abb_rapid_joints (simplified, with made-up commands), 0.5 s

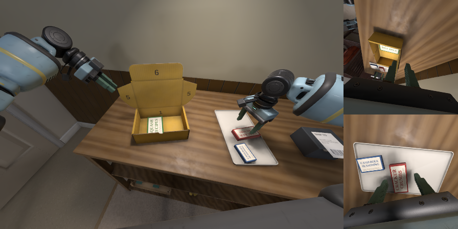R joints 109 67 -82 106 86 -90 117, 483 -381 82, 1 0 -100, 98 19 1, 70. L joints 118 28 -75 47 114 -92 -68, 659 196 204, -5 -57 -82, 100 -3 -5, 23. Torso joints 396. Base. Head -7 46. Camera 198 -10 481, 69 -8 -72, -12 -99 0
T_ROB_R: MoveAbsJ [109.2,67.3,-82.4,105.8,86.3,-90.2,117.2], v10, fine, tool0;
T_ROB_R: g_MoveTo 70.4;
T_ROB_L: MoveAbsJ [118.3,27.5,-74.9,46.5,113.7,-92.4,-68.3], v10, fine, tool0;
T_ROB_L: g_MoveTo 22.7;
Set_torso [396.1];
Set_base [0.0,0.0,0.0];
Set_head [-6.8,45.8];

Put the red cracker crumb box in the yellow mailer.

T_ROB_R: MoveAbsJ [106.8,70.1,-82.7,104.7,84.9,-87.8,119.5], v80, fine, tool0;
